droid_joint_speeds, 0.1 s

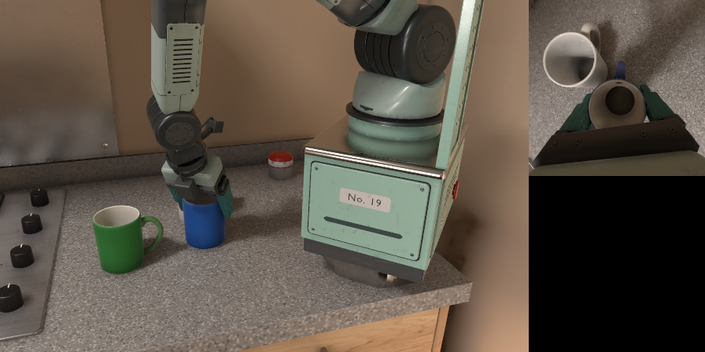R joints -60 54 -26 126 -8 18 -51, 306 94 981, 8 -45 -89, -99 -17 0, 80. Camera -165 748 1389, 43 -81 -40, -88 -47 1

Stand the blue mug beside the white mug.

[0.04, -0.01, 0.02, 0.00, -0.01, 0.00, -0.03, 0.00]
